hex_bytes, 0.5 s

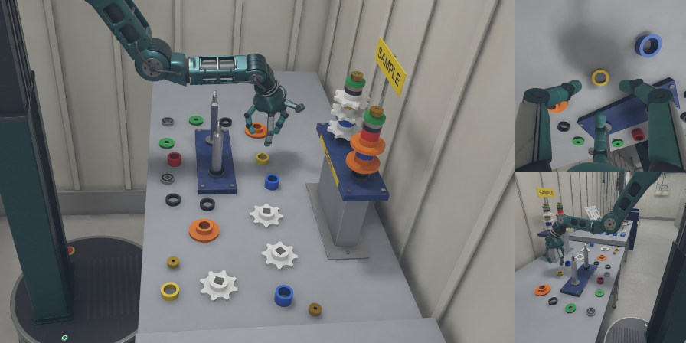R 104 892 1315, -2 100 0, -80 -2 -60, 66, tips 0 -41 152, 36 21 153, -36 21 153. Base. Camera 995, 5 62 78, 100 -9 0

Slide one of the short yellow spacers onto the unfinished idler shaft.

80176A88280D8097FD8D1800800800800800800800800800800800800
